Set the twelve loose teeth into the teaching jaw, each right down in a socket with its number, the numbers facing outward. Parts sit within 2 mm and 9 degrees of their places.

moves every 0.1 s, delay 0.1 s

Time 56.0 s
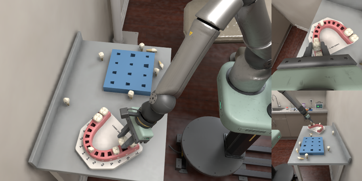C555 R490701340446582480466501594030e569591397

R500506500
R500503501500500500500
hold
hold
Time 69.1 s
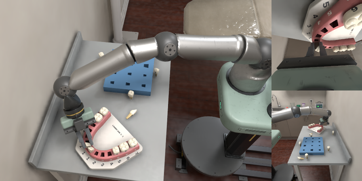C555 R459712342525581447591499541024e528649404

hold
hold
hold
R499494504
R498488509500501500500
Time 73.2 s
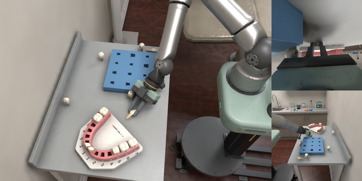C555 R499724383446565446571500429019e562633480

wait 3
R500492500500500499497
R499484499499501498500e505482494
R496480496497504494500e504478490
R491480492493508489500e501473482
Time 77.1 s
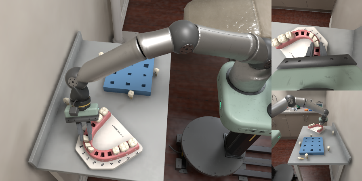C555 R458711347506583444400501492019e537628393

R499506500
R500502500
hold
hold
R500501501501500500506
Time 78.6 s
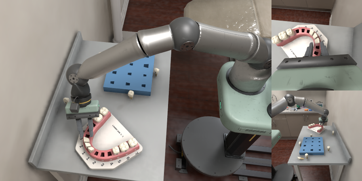C555 R459707353504583445400501494025e540621397

R527491539499509500500
R531494542500510501500
R533496542500510501500
R533497542499510500500
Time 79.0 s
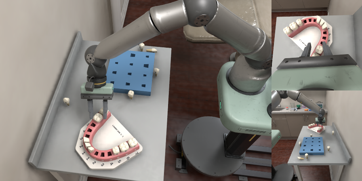C555 R473702373494582444401499510040e552603406

R533497543499510499500
R533496543499510500500
R533496542498510500500e525479515
R532498540498510500500
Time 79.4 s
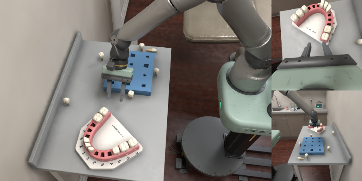C555 R486701389485581443403499524040e563592414

R529501537499509500500
R522507530499507500500
R515512520499505500500
R508515509
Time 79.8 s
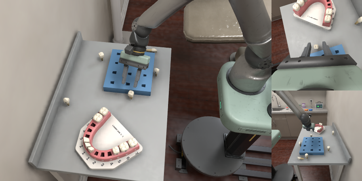C555 R498703404477580444407500537040e569589420

R503515502
R499511498
R499506498
hold
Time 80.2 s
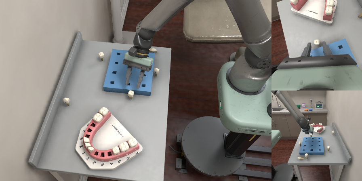C555 R499708405477580444407500537040e566591420

R500501499
hold
hold
R499503499
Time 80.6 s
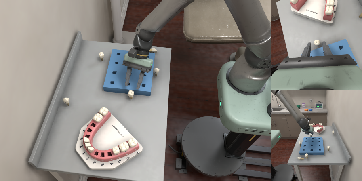C555 R499708405477580444407500537040e566591420

R498506497500501500500
R497511495
R497514493
R497514493
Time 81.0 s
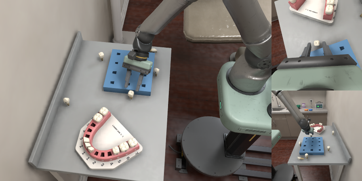C555 R498712403477580444408500538040e563593420

R498512494
R498508496
R499506498
hold
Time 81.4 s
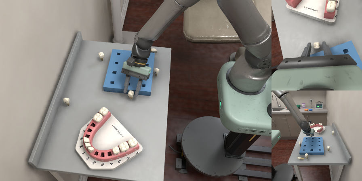C555 R497717401477580444408500538040e560595420

hold
R500500500500501501480
hold
R500500500500500500500
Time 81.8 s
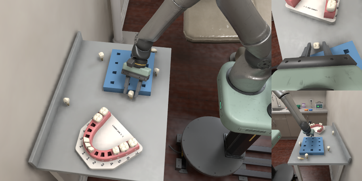C555 R497717401476579444408499539023e560595420

hold
hold
hold
R500492499500500500497
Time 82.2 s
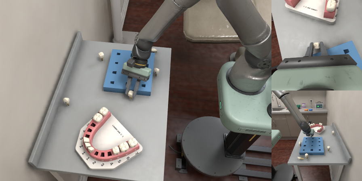C555 R497717401476579444408499539023e560595420

R499484496500501500500
R497479488501505499500
R493477478501509498500
R490480465502513498500
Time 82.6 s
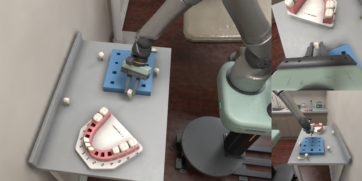C555 R495709395473580447411500546023e566590416

R487485456502517498500
R486488451502520499500
R485488450501520499500
R485488449501520499500
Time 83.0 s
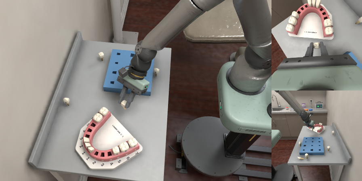C555 R488702372460583460430501571023e572587404

R485489451501520500500
R487489454500519501500
R488490458499518501500
R488491458499517501500
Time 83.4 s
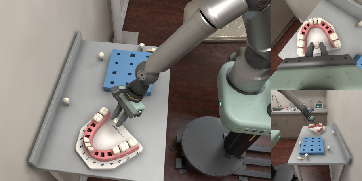C555 R482697352450582473453500588023e577589386

R488492457499517501500
R489496460499516502500
R492503468499513502500
R494510479499509502500
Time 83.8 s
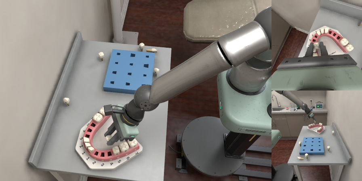C555 R478697336444581483473501596023e585598361

R497514490
R499513497
R500509501
R501505499
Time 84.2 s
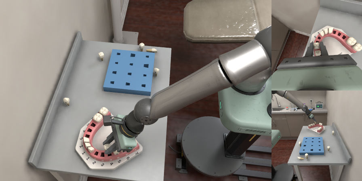C555 R477702335443580484475501597023e583602358

hold
hold
hold
R500503500499501500500
R500506500
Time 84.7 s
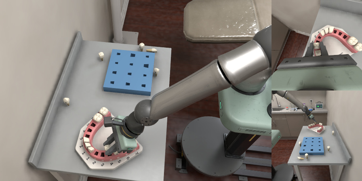C555 R477702334443580484475501597023e583602358

R500510500
R501514500
R501516500
R500514500
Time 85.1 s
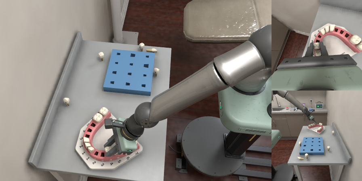C555 R477708334442580484475501597023e579604359

R500511500
R500507500
hold
hold
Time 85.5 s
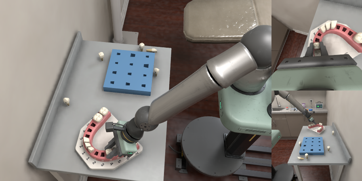C555 R477712335442580484476501597023e577604359

hold
R500500500500500500507
hold
hold
hold
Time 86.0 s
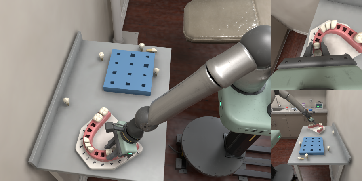C555 R477712335442580484476501597030e577605359

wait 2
R501493500
R503485501
R504477502
R503473505500500500510
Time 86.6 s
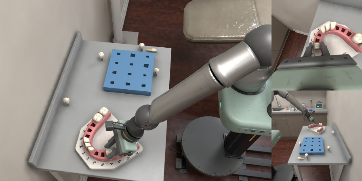C555 R478707335442580484475501597030e582602359

R498475511500501501500
R491483519
R481493527500502502500
R473500535500503502500
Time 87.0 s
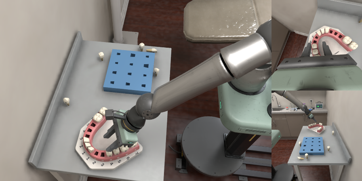C555 R476698341441579485477501597040e582599363

R470504539500503502500
R470506540500502503500
R470505541500502503500
R469505541500503503500
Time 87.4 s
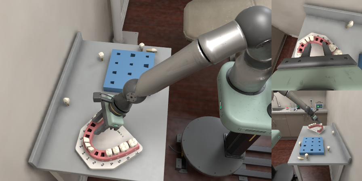C555 R461700361437577488481500598040e569599375

R469506540500503502500
R469505540500503502500
R470505540500502503500
R470506539500502503500
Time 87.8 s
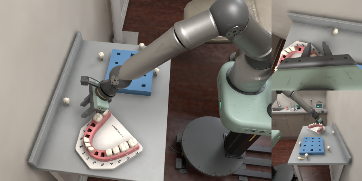C555 R447703379434574491485499599040e557603389

R472506537499503503500
R476506530499502502500
R480506524500501501500
R485507513500501501500
